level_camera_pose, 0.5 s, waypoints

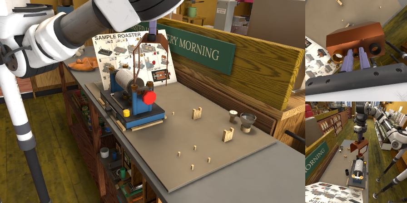R 3 137 754, 0 100 0, -7 0 -100, 16. Base. Camera 494, 1 46 89, 100 -2 0
R501534439500600500493500400016 B500500500

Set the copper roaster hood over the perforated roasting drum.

R478538467500600500550500413000
